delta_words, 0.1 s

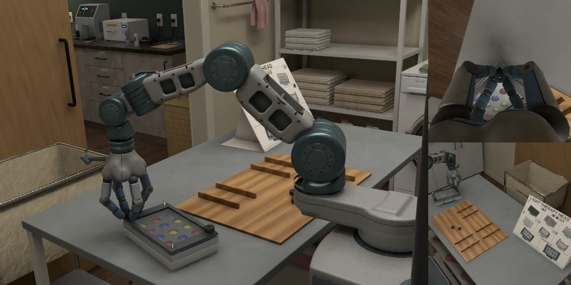R -240 560 1169, 0 100 0, 83 0 56, 26, tips 0 -23 157, 23 0 157, 0 22 158, -22 0 157. Base. Camera 634, -2 32 95, 100 5 0

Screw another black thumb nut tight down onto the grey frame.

R down 1 ccw 30 open 3t500499500i501500500m500503500r498500500 B500500500
